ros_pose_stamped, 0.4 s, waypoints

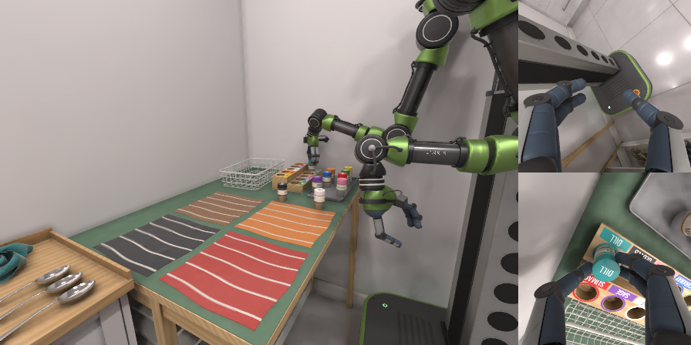R 542 -313 861, 0 0 -100, -56 83 0, 30, tips 0 -24 145, 12 23 146, -12 24 147. L 148 239 808, -60 -22 -77, 51 64 -58, 53, tips 0 35 146, 12 -34 146, -12 -34 146. Base. Camera 217 912 1127, 45 -86 -25, -89 -45 -4
right_pose: {position: {x: 0.5417, y: -0.3135, z: 0.8610}, orientation: {x: -0.294, y: 0.956, z: 0.000, w: 0.000}}
right_gripper: {position: 0.0299}
right_thumb: {thumb_x: 0.0000, thumb_y: -0.0236, thumb_z: 0.1449}
right_index: {index_x: 0.0115, index_y: 0.0228, index_z: 0.1464}
right_middle: {middle_x: -0.0115, middle_y: 0.0242, middle_z: 0.1467}
left_pose: {position: {x: 0.1483, y: 0.2386, z: 0.8076}, orientation: {x: -0.360, y: -0.870, z: 0.228, w: 0.249}}
left_gripper: {position: 0.0526}
left_thumb: {thumb_x: 0.0000, thumb_y: 0.0352, thumb_z: 0.1455}
left_index: {index_x: 0.0115, index_y: -0.0345, index_z: 0.1464}
left_middle: {middle_x: -0.0115, middle_y: -0.0345, middle_z: 0.1464}
base: {forward: 0.0000, left: 0.0000, turn_left: 0.000}

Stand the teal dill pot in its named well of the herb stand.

right_pose: {position: {x: 0.5416, y: -0.3135, z: 0.8606}, orientation: {x: -0.294, y: 0.956, z: 0.000, w: 0.001}}
right_gripper: {position: 0.0319}
right_thumb: {thumb_x: 0.0000, thumb_y: -0.0257, thumb_z: 0.1449}
right_index: {index_x: 0.0115, index_y: 0.0249, index_z: 0.1464}
right_middle: {middle_x: -0.0115, middle_y: 0.0263, middle_z: 0.1467}
left_pose: {position: {x: 0.1482, y: 0.2386, z: 0.8076}, orientation: {x: -0.360, y: -0.870, z: 0.228, w: 0.249}}
left_gripper: {position: 0.0528}
left_thumb: {thumb_x: 0.0000, thumb_y: 0.0348, thumb_z: 0.1457}
left_index: {index_x: 0.0115, index_y: -0.0348, index_z: 0.1465}
left_middle: {middle_x: -0.0115, middle_y: -0.0348, middle_z: 0.1465}
